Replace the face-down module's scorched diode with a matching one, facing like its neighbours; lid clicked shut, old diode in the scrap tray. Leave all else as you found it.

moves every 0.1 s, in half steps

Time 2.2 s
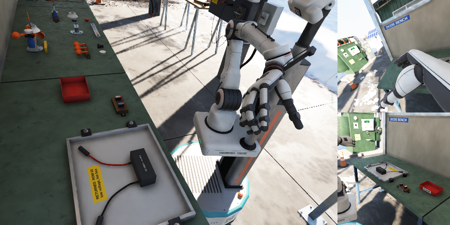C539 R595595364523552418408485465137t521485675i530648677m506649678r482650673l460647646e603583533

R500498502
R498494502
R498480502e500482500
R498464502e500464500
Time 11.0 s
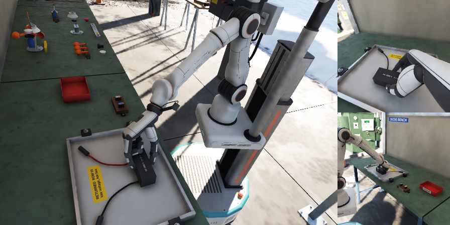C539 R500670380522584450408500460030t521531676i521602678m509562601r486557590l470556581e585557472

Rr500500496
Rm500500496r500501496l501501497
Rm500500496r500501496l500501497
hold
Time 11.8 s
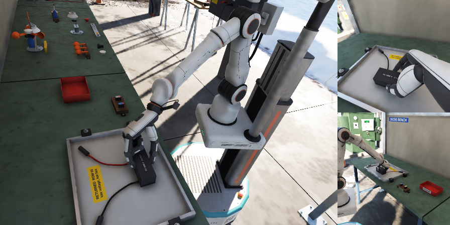C539 R501668380522584450408500460030t521532676i520603678m509562591r486559581l469559573e585557473

R500464504m500502498r500502498
R500460502
R498452500
R490450496
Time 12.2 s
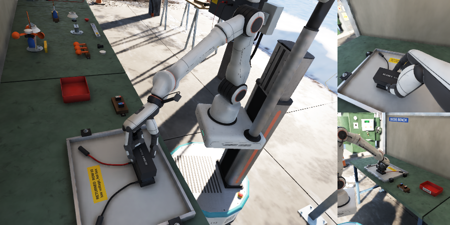C539 R500661380522584450408500460030t521532676i520603678m509564589r486560579l469559572e589556475

R478458492
R474478490
R478492492
R488498496
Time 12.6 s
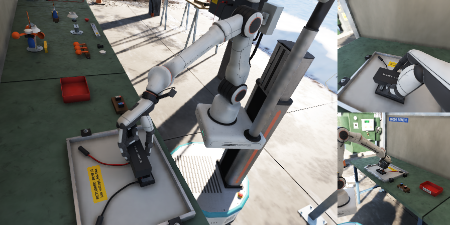C539 R495655378522584450408500460030t521532676i520603678m509564589r486560579l469559572e587556474

R496496500
Rt504549482r499501500
hold
hold
R486500494t503543486i508455485r500501499
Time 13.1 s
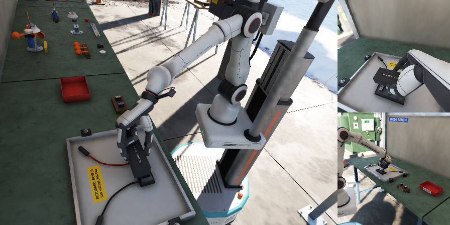C539 R495655378522584450408500460030t521532676i520603678m509564589r485561580l469559572e587556474

R466502484t502536490i507462489m500500499
R440506475t502530492i506467491
R420508467t502527493i502470492
R408510463t503525494i502473493
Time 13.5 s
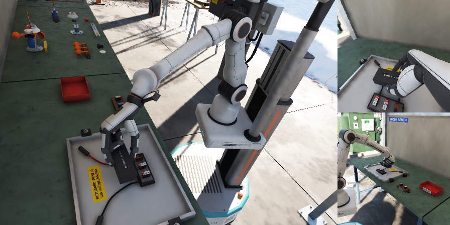C539 R480657371523584450409501459031t520531676i521602678m509564588r486561579l469559572e576561468

R404512461t503523495i502475494
R414522465t503522495i503476494
R434536471i502477495
R464548484498502502500t502521496i503478495
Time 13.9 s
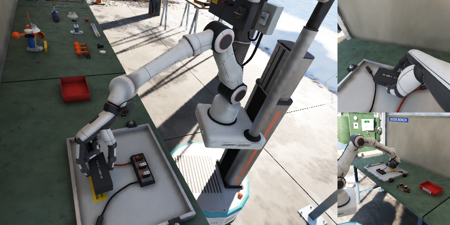C539 R464662365523584451409501459032t520530676i521602678m509564588r486561579l469559572e560571460

R488552496
R500542500t502520496
R502528502i502479496
R504514502
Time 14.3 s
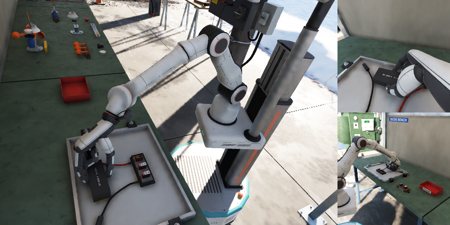C539 R462672364523584450409500460032t521530677i522602678m509564588r486561579l469559572e556574458

Rt501515497i501484497
Rt500505499i500494499
Rt499499500i500501500
Rt499499500
Rt499498500i500502500
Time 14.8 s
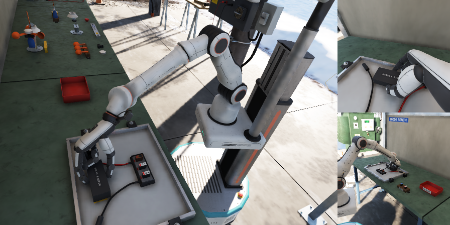C539 R462672364522584450408500460035t520528677i522604678m509564588r486561579l469559572e556575457

Rt500498500i500502500
R502496502t500494500i500505500m500499503r500499502l500499502
Rt501490500i500510500m500499508
Rm500499508r500497508l501497507
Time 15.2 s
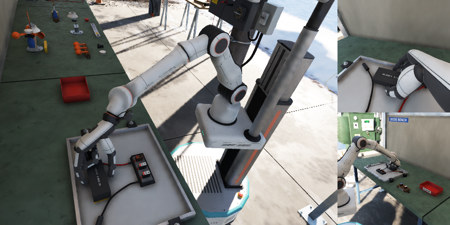C539 R462672364522584450408500460046t521520677i522612678m509563594r486560581l468558574e556574457

Rm500500509r500498505l501498505
Rm500500508r500496506l502497505
Rm500499507r500499508l501498504
Rm500499505r500500507
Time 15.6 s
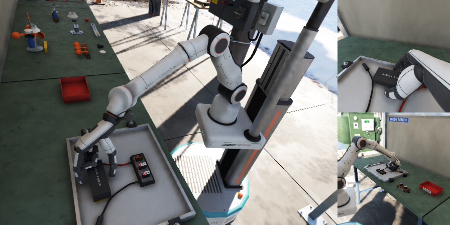C539 R462672364522584450408500460050t521517676i522615678m509562603r486556589l470555580e556574457

Rl501500503
hold
Rt500501500l500501502
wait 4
R502482502
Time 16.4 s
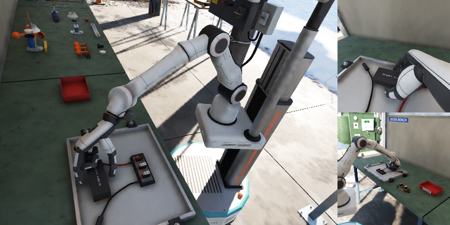C539 R462672364522584450408500460049t521518676i522615678m509561605r486557594l469555584e556574457

R504462504
R512446510506500502500t500505500i500495500m500500499r500500499
R526444518512500506500t500502500i500498500m500501500r500499500
R550458531522500510500t500505500i500495500
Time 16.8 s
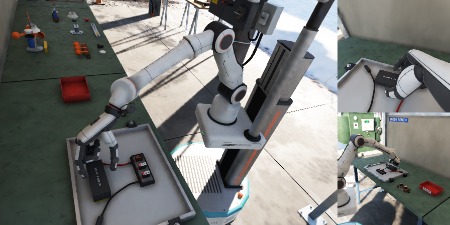C539 R465663366520586453408500460045t521521676i522612678m509562605r486557593l469555584e562570460

R571476543530500514500t500505500i500495499m500500499r500500499
R575486547532498514500t500503500i500496500m500499500r500501500
R571490543532498512500t500504500i500495500
R569492543532498512500t500504500i500496500m500500501r500500501
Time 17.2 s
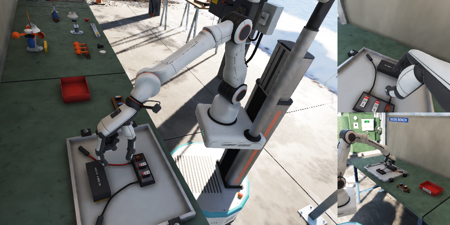C539 R479660376512595473408500460039t521524676i522607678m509561605r486557593l469555584e577561465

R569492543532498512500t500504500i500495500
R567490543532498512500t500504500i499495500
R558492537528500512500t500504500i499495500
R544498529522500508500t500504500i500496500
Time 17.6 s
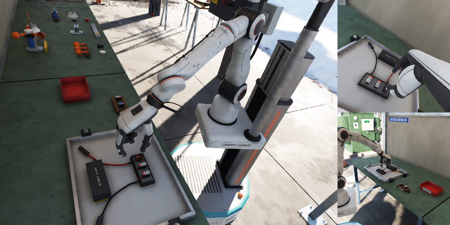C539 R492659385502600493408499460031t521530677i521601678m509562605r486557594l469555584e590556471

R528510518514498504500t500504500
R514518508508498500500t501503499i501495499m500500499r500500499
R506516506t501509498i501489498m500500496r500500496l501501497
Rt500501500i500498500m499500500r499500500l501500500
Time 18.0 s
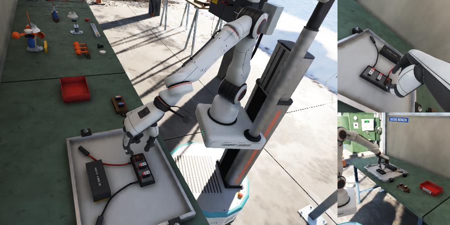C539 R496662388501600500409500460022t522535676i522595677m509562604r486557593l470556584e591556471

R502498502500500500500t500506499i500495499m500500499r500500499l501500499
Rt500496501i499506501m500500503r500500502l500500502
Rt500497501l500500501
R500498502
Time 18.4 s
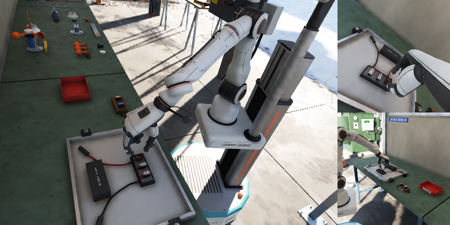C539 R496662388501600500409500460021t522537676i522595678m509561604r486557593l470556584e591556471

hold
hold
R502500502
R502510502
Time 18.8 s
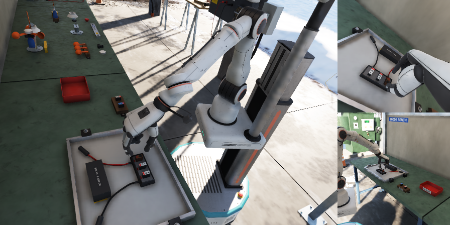C539 R496662388501600500409500460025t521534677i522598678m509561606r486557593l470555584e591556471

R500522502
R500530502
R502530502
R502524502
